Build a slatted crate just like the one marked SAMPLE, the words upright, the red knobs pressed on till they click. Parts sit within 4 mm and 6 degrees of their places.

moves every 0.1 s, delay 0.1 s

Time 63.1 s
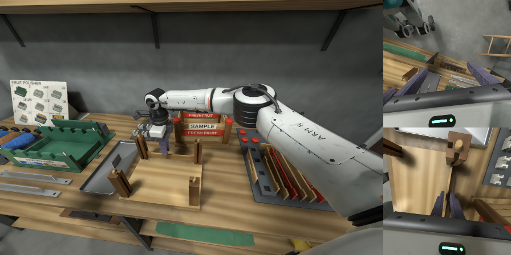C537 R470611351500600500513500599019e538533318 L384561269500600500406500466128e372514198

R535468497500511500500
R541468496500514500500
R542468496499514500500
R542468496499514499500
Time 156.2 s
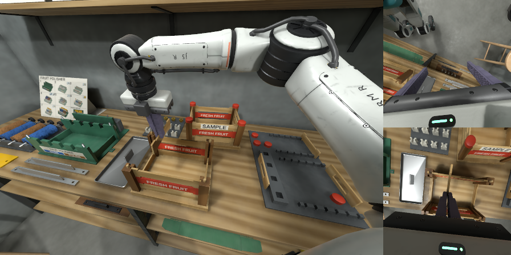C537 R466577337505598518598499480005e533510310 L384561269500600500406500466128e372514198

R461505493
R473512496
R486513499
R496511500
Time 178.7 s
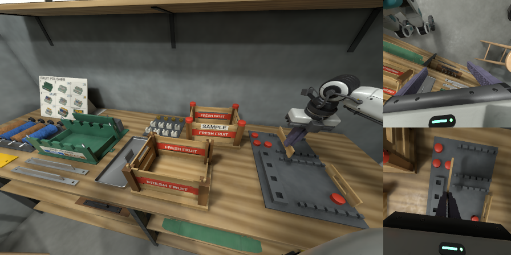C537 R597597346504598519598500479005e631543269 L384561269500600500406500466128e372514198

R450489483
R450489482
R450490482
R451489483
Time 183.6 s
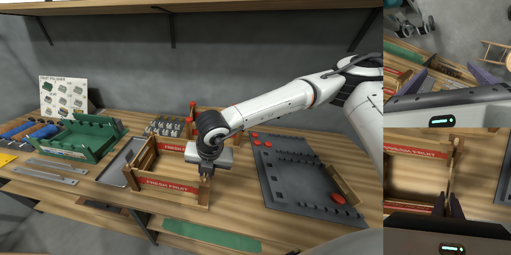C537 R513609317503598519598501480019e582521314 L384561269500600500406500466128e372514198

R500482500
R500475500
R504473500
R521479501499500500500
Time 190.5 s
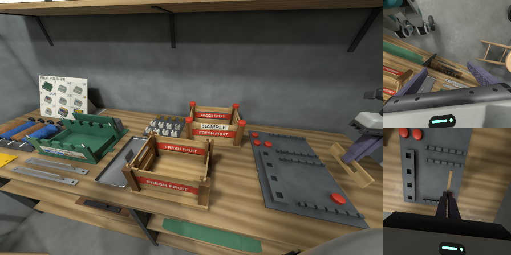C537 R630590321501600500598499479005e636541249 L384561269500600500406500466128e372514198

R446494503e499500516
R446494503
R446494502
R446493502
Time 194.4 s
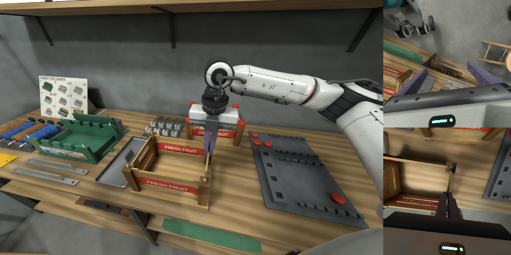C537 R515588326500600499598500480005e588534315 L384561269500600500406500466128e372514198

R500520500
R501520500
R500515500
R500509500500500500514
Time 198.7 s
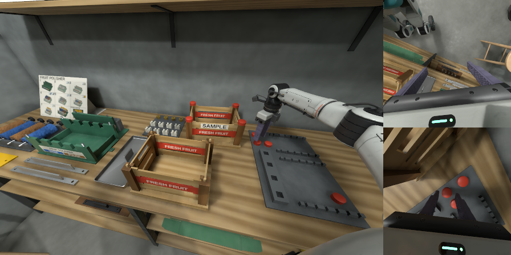C537 R593621382500600500584500554052e601547308 L384560269500600500406500466128e372514198

R500519499
R499515500
R500509500
hold
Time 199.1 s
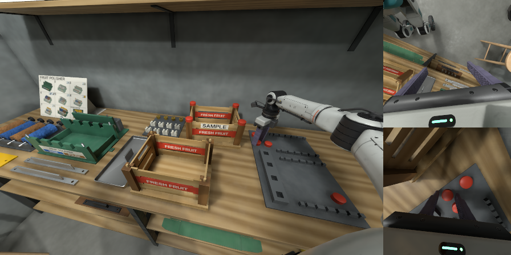C537 R593628382500600500584500554052e600550308 L384560269500600500406500466128e372514198

hold
R499500501500500500474
hold
R500500500
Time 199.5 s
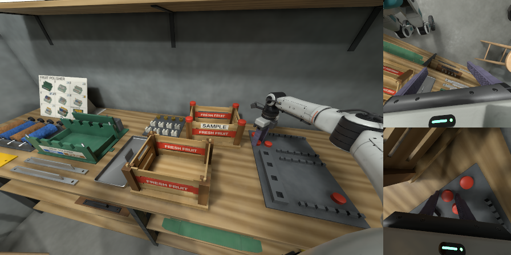C537 R593629382500600500584500554052e600550308 L384560269500600500406500466128e372514198

hold
hold
hold
hold
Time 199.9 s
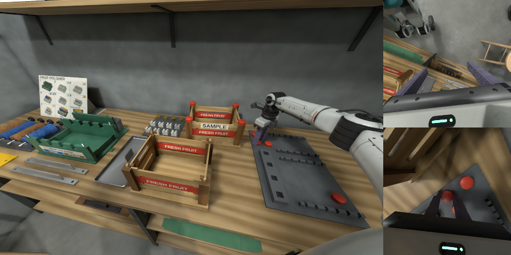C537 R593629382500600500584500554037e600550308 L384560269500600500406500466128e372514198

hold
R500492500
R500484500
R500478500
R499475499
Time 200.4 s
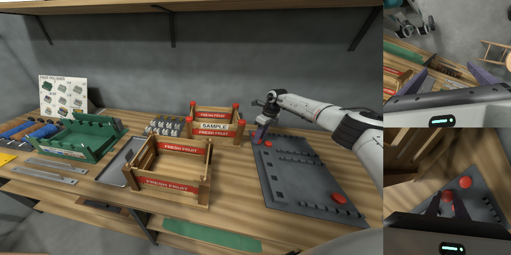C537 R593623382500600500584500554037e601547307 L384560269500600500406500466128e372514198

R494467497
R487459494
R480455491e505481498
R476455489
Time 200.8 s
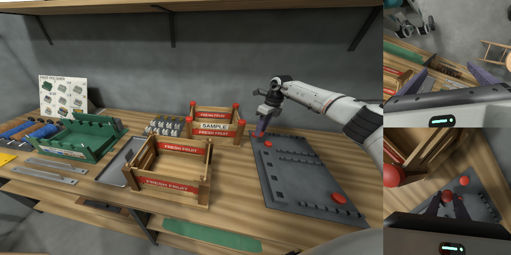C537 R588606380500600501584500554037e604541306 L384561269500600500406500466128e372514198

R475456489
R475457488
R471461487
R466468485
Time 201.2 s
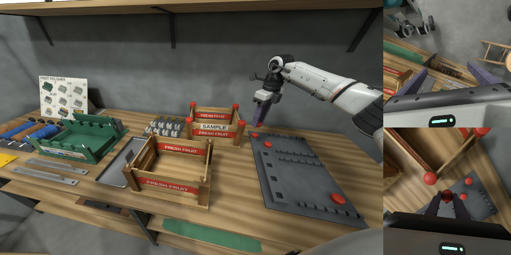C537 R576588374500600501584500554037e604536306 L384561269500600500406500466128e372514198

R459482482
R454494480
R452500478
R451501478
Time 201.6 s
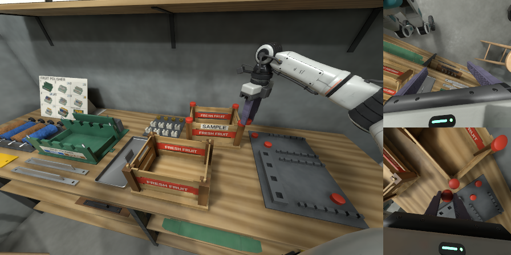C537 R556583366500600501584499554037e601535308 L384561269500600500406500466128e372514198

R452501478e485496509
R452500479
R452500479
R452501478
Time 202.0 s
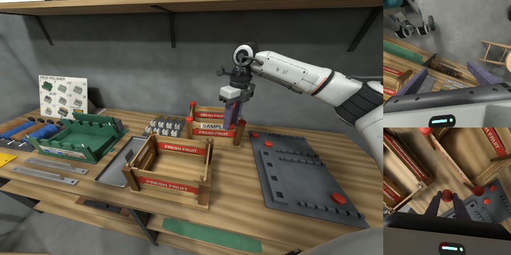C537 R535582356500600500584500554037e593533312 L384560269500600500406500466128e372514198

R452501478
R451500479
R451500479
R452501479
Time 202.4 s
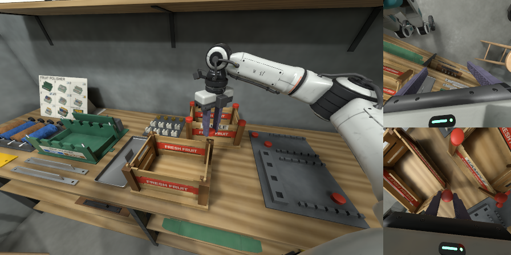C537 R513582346500600500584500554037e580532317 L384560269500600500406500466128e372514198

R452501478
R452501478
R452500479
R452500479
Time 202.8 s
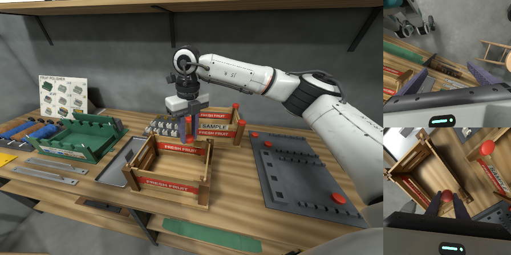C537 R492583337500600500584500554037e563531320 L384560269500600500406500466128e372514198

R452500479
R452501479
R452501479
R453500479
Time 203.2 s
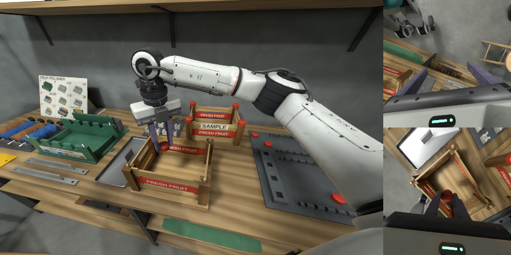C537 R470583327500600500584500554037e544530319 L384560269500600500406500466128e372514198

R454500480
R457500481
R464501484
R472501488
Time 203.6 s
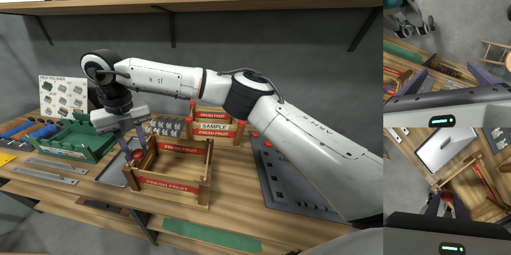C537 R452583319500600500584500554037e525529313 L384560269500600500406500466128e372514198

R481500492
R489500495
R495500497
hold
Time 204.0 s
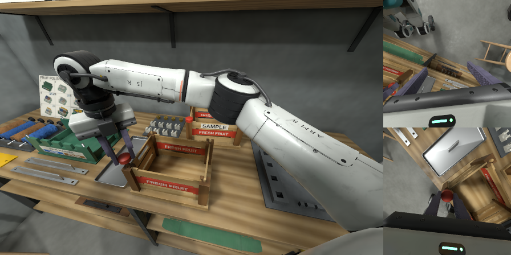C537 R446583316500600500584500554037e520528310 L384560269500600500406500466128e372514198

hold
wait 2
R501506500
R501512499500499500500
R501513499
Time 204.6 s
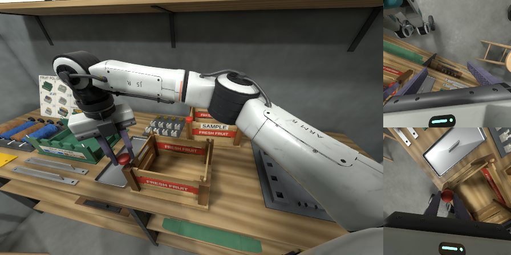C537 R446585316500600500584500554037e520530310 L384560269500600500406500466128e372514198

R501512500
R500511500
R500511500
R500511500
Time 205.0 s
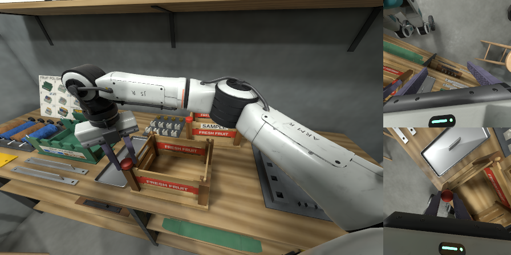C537 R446590316500600500584500554037e521532311 L384560269500600500406500466128e372514198

R500511500
R500515500
R500517500
R501515500
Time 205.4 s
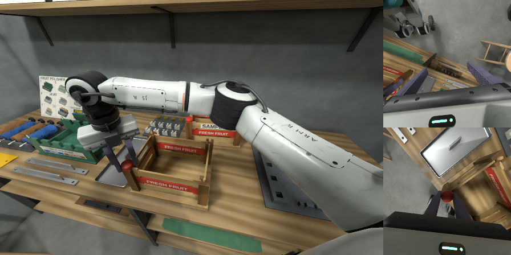C537 R446592316499600501584500554037e521533311 L384560269500600500406500466128e372514198

hold
hold
R500509500
R500504500
R500500500
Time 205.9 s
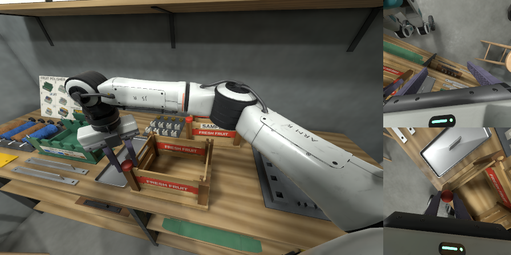C537 R446592316499600501584500554037e521533311 L384561269500600500406500466128e372514198

R500497500
R500496500
hold
hold
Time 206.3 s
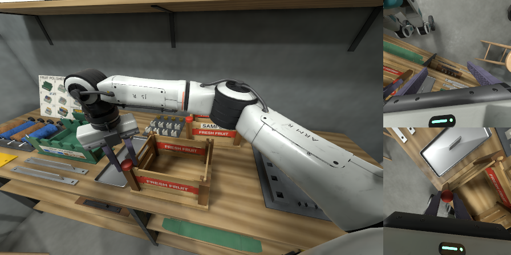C537 R446591316500600500584500554037e521532311 L384560269500600500406500466128e372514198

hold
hold
R500501499
R500503499500500500515
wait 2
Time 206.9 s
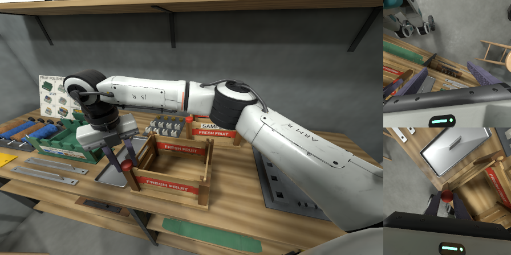C537 R446592316500600500584500554037e521533311 L384560269500600500406500466128e372514198

hold
hold
hold
hold
hold
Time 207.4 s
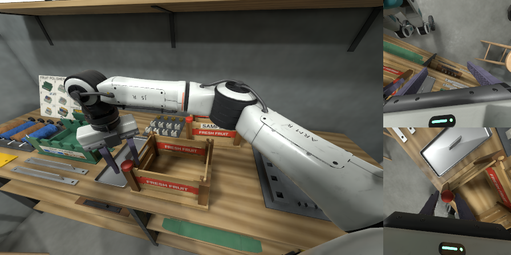C537 R446592316500600500584500554052e521533311 L384560269500600500406500466128e372514198

R500492500
R501482500
R504475501
R511474505
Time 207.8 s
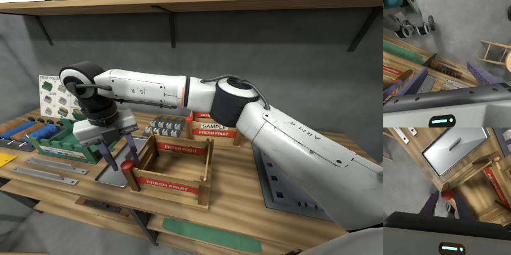C537 R447585316500600500584500555052e521529311 L384560269500600500406500466128e372514198

R527484511
R543497517
R550503520
R551503520
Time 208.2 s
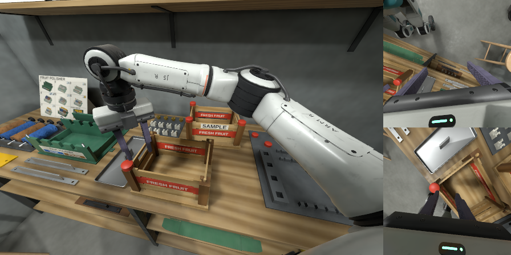C537 R463581322499600501584501554052e538528317 L384560269500600500406500466128e372514198

R551503520
R551503520
R551503520
R550503519
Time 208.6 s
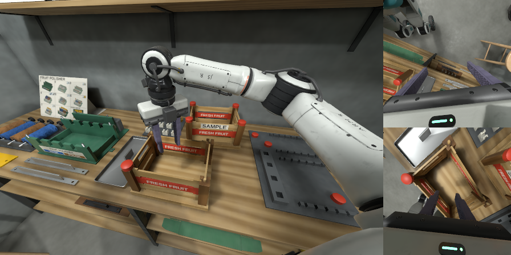C537 R486583331499600500584501554052e560531320 L384560269500600500406500466128e372514198

R550503519
R551503520
R551503520e542500491
R550503520e537501490
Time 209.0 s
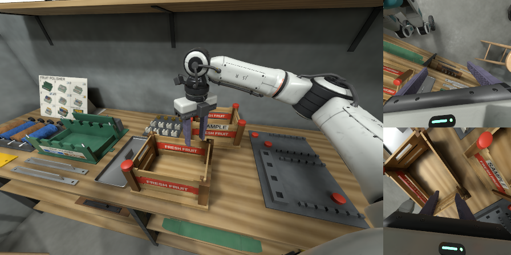C537 R509584340499600500584501554052e579533317 L384561269500600500406500466128e372514198

R550504520e536505488
R550506520e533505487
R549509519
R549513519
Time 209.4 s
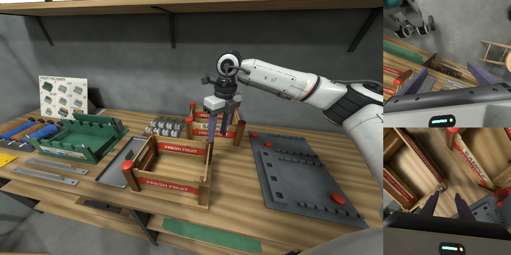C537 R531588349499600500584501555052e595535311 L384561269500600500406500466128e372514198

R548517519
R547519518
R547520518
R546520518
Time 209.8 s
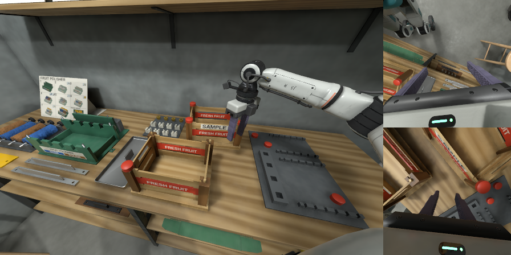C537 R552596357499600500584501555052e605539305 L384561269500600500406500466128e372514198

R546521519500501499500
R547521518
R547521518
R547521518
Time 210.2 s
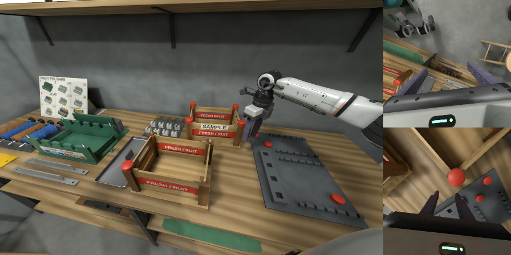C537 R573605365500600499584501554052e611542301 L384561269500600500406500466128e372514198

R546521519
R546521518
R544520517
R542518517
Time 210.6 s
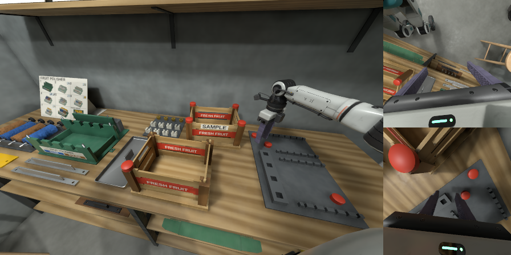C537 R593614373499600499584501554052e611545300 L384561269500600500406500466128e372514198

R535515515
R527512512
R518509508
R510505505
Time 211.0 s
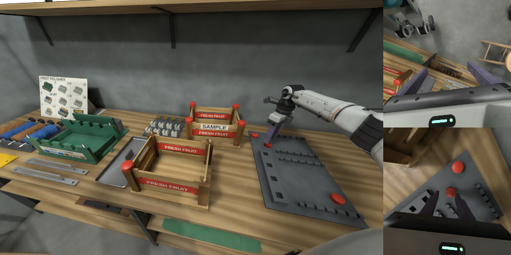C537 R606620378499600499584501554052e607547303 L384561269500600500406500466128e372514198

R505502503
R501500501
hold
hold
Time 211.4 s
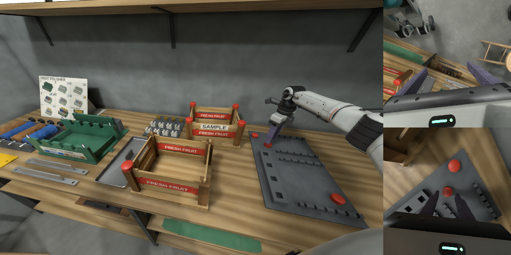C537 R608621378500600500584500554052e606547304 L384561269500600500406500466128e372514198

hold
R500506501
R500513502
R499518501501499500500
R499518500
